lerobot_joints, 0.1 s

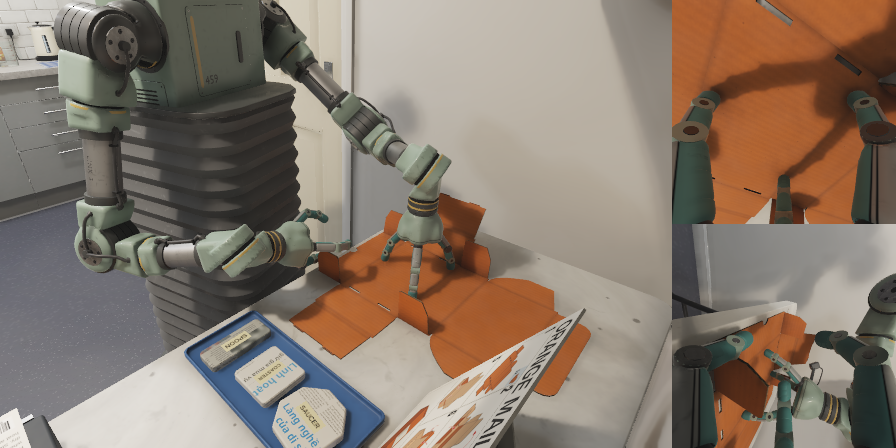R joints -8 14 -10 113 97 -78 -26, 350 -18 73, 26 91 -33, 40 21 89, 79, tips 0 -47 147, 41 24 147, -41 24 147. L joints 48 5 -54 67 79 -117 -51, 533 40 14, 0 0 -100, 72 70 0, 142, tips 0 83 146, 73 -42 146, -72 -42 146. Torso joints 396. Base. Camera 727 -672 538, -42 76 -49, 88 48 -1
{"right_j1.pos": -8.0, "right_j2.pos": 13.7, "right_j3.pos": -10.3, "right_j4.pos": 112.7, "right_j5.pos": 96.6, "right_j6.pos": -78.2, "right_j7.pos": -25.6, "right_grip.pos": 55, "right_thumb_x.pos": 0.0, "right_thumb_y.pos": -47.5, "right_thumb_z.pos": 146.6, "right_index_x.pos": 41.2, "right_index_y.pos": 23.9, "right_index_z.pos": 146.6, "right_middle_x.pos": -40.6, "right_middle_y.pos": 23.8, "right_middle_z.pos": 146.8, "left_j1.pos": 47.8, "left_j2.pos": 5.2, "left_j3.pos": -54.2, "left_j4.pos": 66.9, "left_j5.pos": 78.8, "left_j6.pos": -116.8, "left_j7.pos": -51.5, "left_grip.pos": 100, "left_thumb_x.pos": 0.0, "left_thumb_y.pos": 83.3, "left_thumb_z.pos": 145.8, "left_index_x.pos": 72.6, "left_index_y.pos": -42.4, "left_index_z.pos": 145.9, "left_middle_x.pos": -71.5, "left_middle_y.pos": -41.6, "left_middle_z.pos": 146.1, "t1.pos": 396.1, "forward.pos": 0.0, "left.pos": 0.0, "turn_left.pos": 0.0}

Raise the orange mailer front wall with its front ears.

{"right_j1.pos": -5.7, "right_j2.pos": 14.6, "right_j3.pos": -10.1, "right_j4.pos": 110.3, "right_j5.pos": 99.4, "right_j6.pos": -77.9, "right_j7.pos": -18.6, "right_grip.pos": 56, "right_thumb_x.pos": 0.0, "right_thumb_y.pos": -47.5, "right_thumb_z.pos": 146.9, "right_index_x.pos": 41.5, "right_index_y.pos": 24.0, "right_index_z.pos": 146.7, "right_middle_x.pos": -40.9, "right_middle_y.pos": 24.1, "right_middle_z.pos": 146.8, "left_j1.pos": 47.0, "left_j2.pos": 4.9, "left_j3.pos": -54.5, "left_j4.pos": 65.2, "left_j5.pos": 77.0, "left_j6.pos": -114.4, "left_j7.pos": -53.3, "left_grip.pos": 95, "left_thumb_x.pos": 0.0, "left_thumb_y.pos": 78.0, "left_thumb_z.pos": 147.7, "left_index_x.pos": 62.6, "left_index_y.pos": -35.3, "left_index_z.pos": 149.9, "left_middle_x.pos": -73.5, "left_middle_y.pos": -36.6, "left_middle_z.pos": 146.1, "t1.pos": 395.6, "forward.pos": 0.0, "left.pos": 0.0, "turn_left.pos": 0.0}
